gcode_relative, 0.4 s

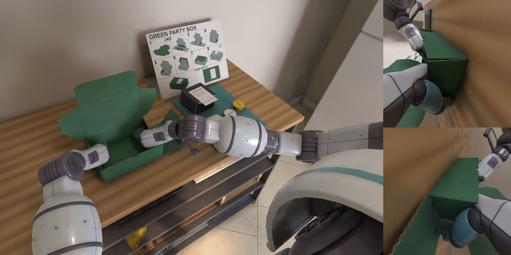R 713 110 888, 84 -13 -53, 11 99 -7, 0, tips 18 46 153, 31 66 154, 5 65 154. L 715 343 893, 78 9 -62, -4 99 9, 3, tips 27 -58 151, 30 -81 153, 6 -81 154. Base. Camera 64 425 1650, 54 -46 -71, -57 -82 9

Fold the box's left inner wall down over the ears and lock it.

T1 G91 G1 X0.0 Y0.0 Z0.0 A0.0 B0.0 C0.0 S2.7
T1 M100 (thumb) 0.0 -5.9 1.3
T1 M100 (index) 0.0 5.8 0.9
T1 M100 (middle) -0.3 4.0 0.7
T2 G91 G1 X0.0 Y0.0 Z0.0 A0.0 B0.0 C0.0 S0.4
